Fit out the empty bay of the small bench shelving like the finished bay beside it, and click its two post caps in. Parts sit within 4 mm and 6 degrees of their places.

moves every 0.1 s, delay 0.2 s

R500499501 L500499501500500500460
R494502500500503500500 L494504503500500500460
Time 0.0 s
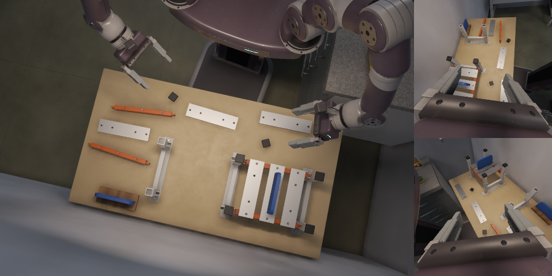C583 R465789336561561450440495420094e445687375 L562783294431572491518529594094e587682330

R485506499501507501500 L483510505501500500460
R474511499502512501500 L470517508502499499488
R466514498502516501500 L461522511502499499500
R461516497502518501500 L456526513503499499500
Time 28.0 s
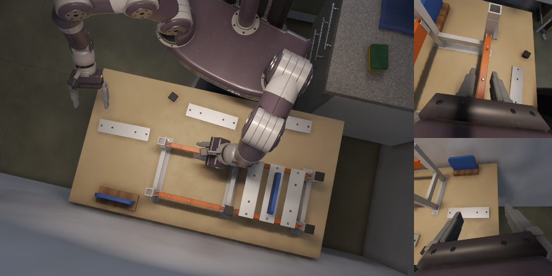C583 R402841322498570429400501504094e419733367 L492848284437577513522501598034e535736287

L501475501
L501482500
L501490500
hold
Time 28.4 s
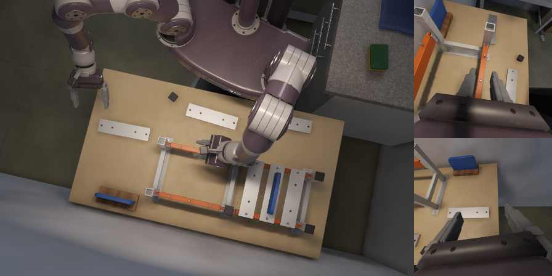C583 R402841322498570429400501504094e419733367 L492837284437577513522502598034e538726293

hold
hold
B499497500
B495488500
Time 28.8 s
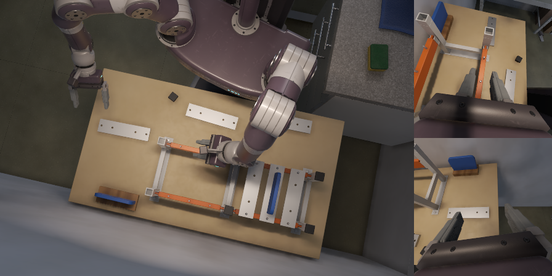C583 R402841322498570429400501504094e419733367 L492835284437577513522501598034e539724294

B490476500
B486464500
B482454500
B478447500
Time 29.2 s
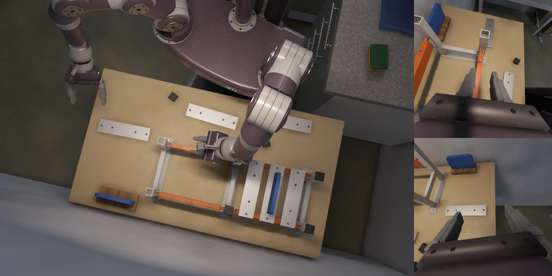C583 R398841326497570429400500504094e415733371 L488835289437576514522501598034e535724298

B477443500
B477442501
B478445501
B480451500
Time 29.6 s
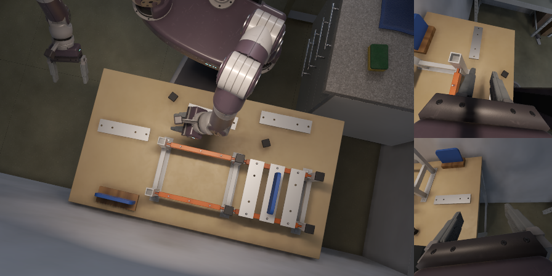C583 R380841347498570429400501504094e400733389 L471834309437577513522501598034e520724316

B483459500
B487469500
B492481500
B497492501
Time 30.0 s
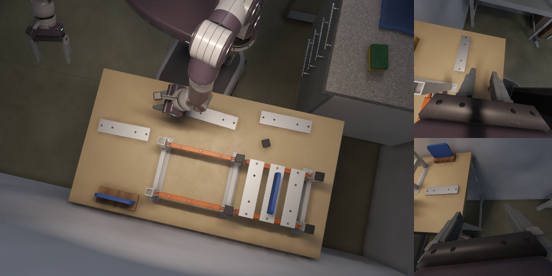C583 R366841363498570428400501504094e385733407 L457834326437577513522501598034e505724334

B499492509
B497482521
B494469534
B492458546
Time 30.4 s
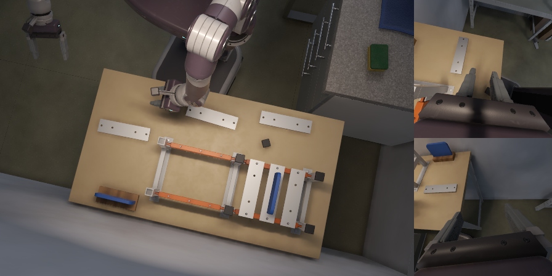C583 R365841364499570429400500502094e381733410 L456835328436576512520501598034e501724338

B491449555
R498500502 B491442563
B490439567
B490437570
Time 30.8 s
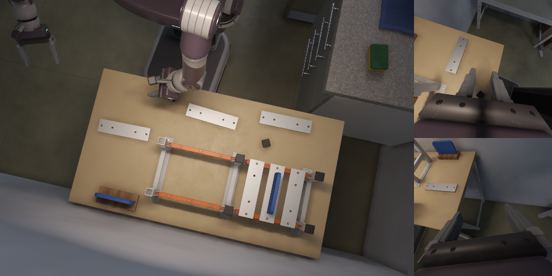C583 R356841359509570429401501488094e368733407 L452834337436577503506501600034e497724352

B491439567
B491441565
B491448557
B492456549
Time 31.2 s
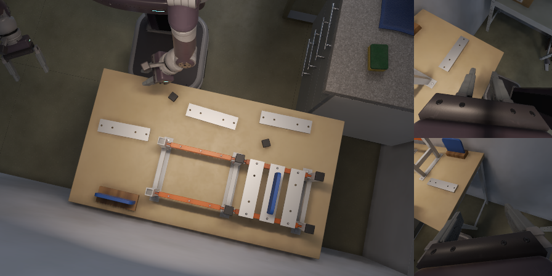C583 R348841348524570433405501467094e349733398 L446834346437577489485501599034e487724370

B494465539
B496476526
B498488513
hold
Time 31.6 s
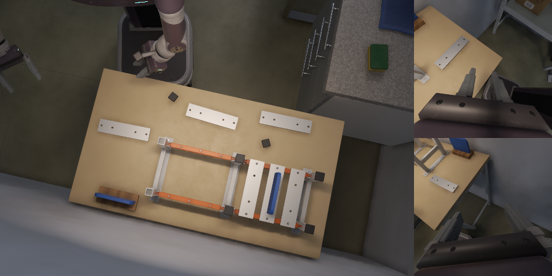C583 R343841340533570437411501455094e338733389 L441834352439577481472501596034e478724382

hold
hold
hold
hold
